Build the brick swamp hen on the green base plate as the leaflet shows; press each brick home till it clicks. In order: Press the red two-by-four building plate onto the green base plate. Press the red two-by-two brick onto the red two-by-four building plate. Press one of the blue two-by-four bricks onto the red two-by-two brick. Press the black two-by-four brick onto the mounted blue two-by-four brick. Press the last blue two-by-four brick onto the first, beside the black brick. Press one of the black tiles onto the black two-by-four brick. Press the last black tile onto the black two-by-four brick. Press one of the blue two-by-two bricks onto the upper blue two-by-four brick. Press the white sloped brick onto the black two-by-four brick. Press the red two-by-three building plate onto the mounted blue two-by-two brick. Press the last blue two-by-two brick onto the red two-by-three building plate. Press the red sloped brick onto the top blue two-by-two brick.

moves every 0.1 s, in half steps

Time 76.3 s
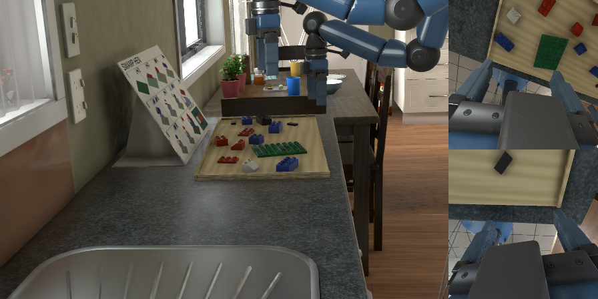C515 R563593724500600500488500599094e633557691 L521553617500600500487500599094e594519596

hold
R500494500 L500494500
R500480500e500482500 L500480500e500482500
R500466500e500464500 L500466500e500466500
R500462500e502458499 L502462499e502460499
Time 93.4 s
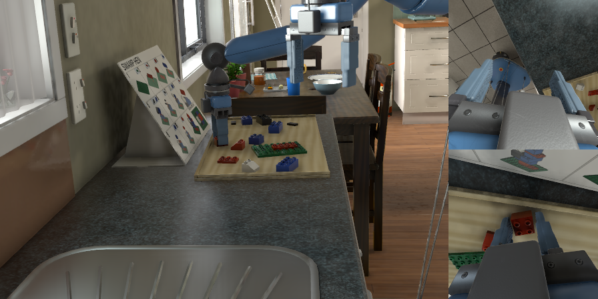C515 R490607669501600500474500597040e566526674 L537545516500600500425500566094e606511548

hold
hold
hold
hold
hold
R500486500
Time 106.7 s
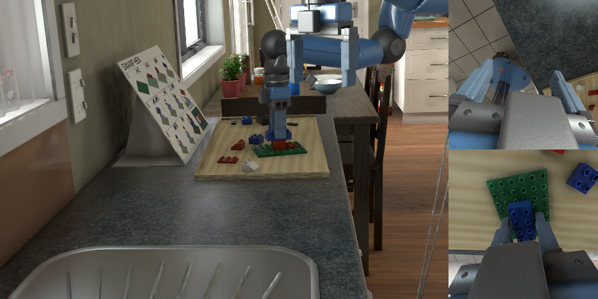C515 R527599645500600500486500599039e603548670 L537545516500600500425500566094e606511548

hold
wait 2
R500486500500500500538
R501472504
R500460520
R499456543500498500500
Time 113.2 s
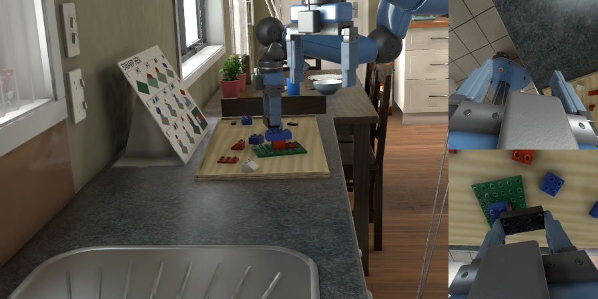C515 R524591652500600501485499599062e602547672 L537545516500600500425500566094e606511548

R499494436497502500500
R499498458
R500502480
R501504494
R500504500
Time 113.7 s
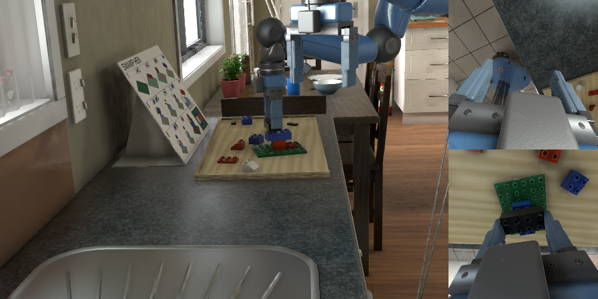C515 R525592644500600500486500599062e600546669 L537545516500600500425500566094e606511548

hold
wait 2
R501502502
R500504503
R500506503
R500504500
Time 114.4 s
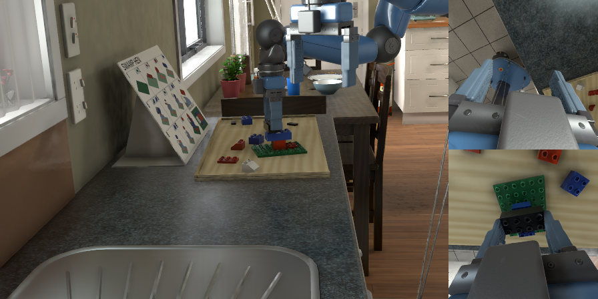C515 R524593645500600500486500599062e600546669 L537545516500600500425500566094e606511548

R502506499
R502506499
R500508500
R500512500
R500514500
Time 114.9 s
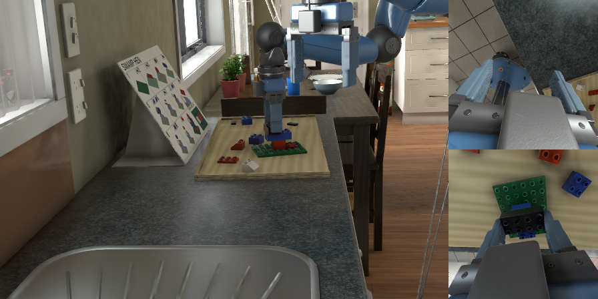C515 R524594644500600500486500599062e600546669 L538545516500600500425500566094e606511548

R501512502
R501514502
hold
R503508500
R503504500
R502500499
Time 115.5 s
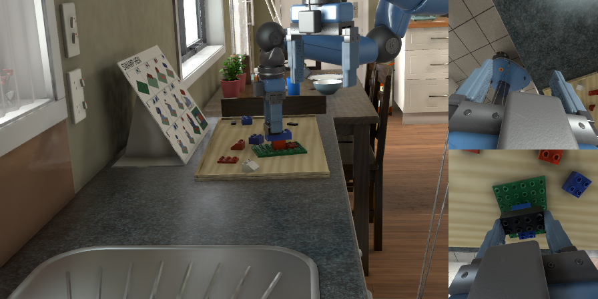C515 R524594644500600500486500599062e600547669 L538545516500600500425500566094e606512548

hold
R500498500
hold
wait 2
R501500502500500500510
hold
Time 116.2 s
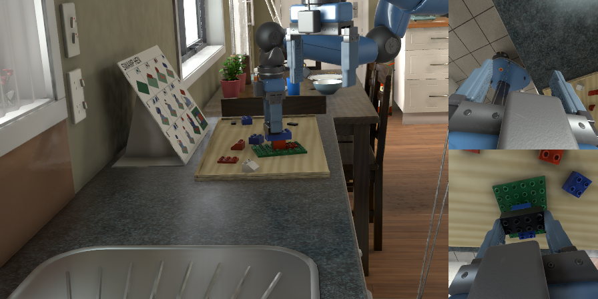C515 R524594644500600500486500599062e600547669 L537545516500600500425500566094e606511548

hold
hold
hold
hold
R500486500500500500505
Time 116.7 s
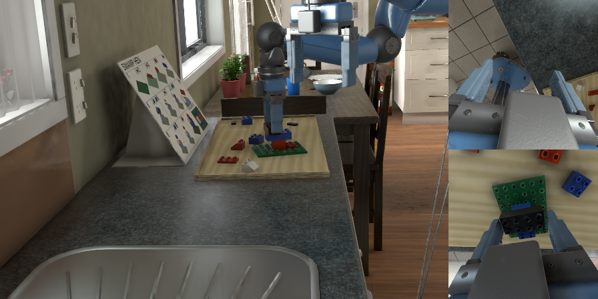C515 R524594645500600500486500599077e600547669 L537545516500600500425500566094e606511548

R501470502
R502460519500504500500
R505462544500508500500
R509484576500512500500
R514510602500518500500
